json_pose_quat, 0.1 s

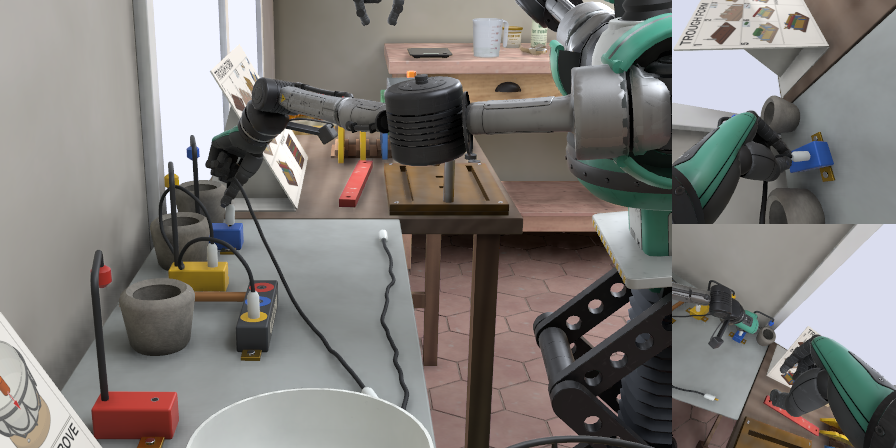R 413 -267 1218, 0 0 -100, 100 0 0, 15, tips 15 26 125, 15 69 126, 7 43 74, -10 40 66, -21 39 60. L 653 -157 933, 38 15 -91, -38 92 -1, 0, tips 12 -42 124, 17 -51 126, 6 -45 64, -10 -43 57, -22 -41 52. Base. Camera 321 1241 1343, 10 -95 -30, -99 -11 -1
{"right": {"position": [0.413, -0.267, 1.218], "rotation": [0.001, 0.705, 0.709, -0.001], "gripper": 0.015, "thumb": [0.015, 0.026, 0.125], "index": [0.015, 0.069, 0.126], "middle": [0.007, 0.043, 0.074], "ring": [-0.010, 0.040, 0.066], "little": [-0.021, 0.039, 0.060]}, "left": {"position": [0.653, -0.157, 0.933], "rotation": [0.207, -0.192, 0.958, 0.038], "gripper": 0.000, "thumb": [0.012, -0.042, 0.124], "index": [0.017, -0.051, 0.126], "middle": [0.006, -0.045, 0.064], "ring": [-0.010, -0.043, 0.057], "little": [-0.022, -0.041, 0.052]}, "base": [0.000, 0.000, 0.000]}

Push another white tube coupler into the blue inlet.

{"right": {"position": [0.414, -0.267, 1.217], "rotation": [0.001, 0.705, 0.709, -0.002], "index": [0.015, 0.068, 0.126], "ring": [-0.010, 0.041, 0.065], "little": [-0.022, 0.039, 0.060]}, "left": {"position": [0.653, -0.156, 0.921], "rotation": [0.204, -0.192, 0.959, 0.042], "thumb": [0.019, -0.071, 0.110], "index": [0.023, -0.022, 0.110], "middle": [0.007, -0.045, 0.064], "ring": [-0.010, -0.043, 0.056], "little": [-0.021, -0.041, 0.052]}}
